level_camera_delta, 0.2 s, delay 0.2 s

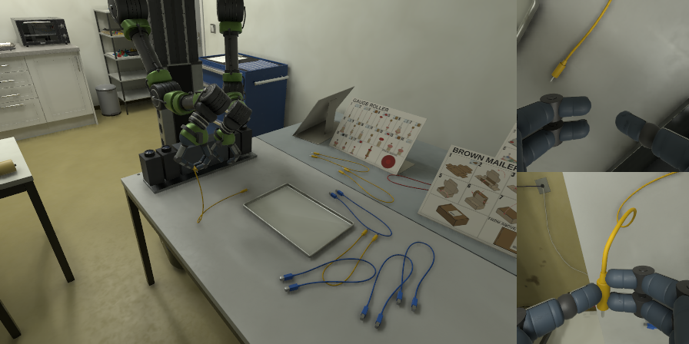R -196 502 844, -6 98 -17, 80 15 58, 3, tips 0 -10 127, 12 11 131, -12 10 130. L -122 633 1131, 4 100 -8, -96 6 28, 21, tips 0 20 129, 12 -18 130, -12 -18 130. Base. Camera 1479, 1 51 86, 100 -3 0

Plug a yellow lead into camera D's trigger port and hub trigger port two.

R546499484491490495497t500509495i500491495m500492496 L500500500500500500501t500500500i500500500m500500500 B500500500
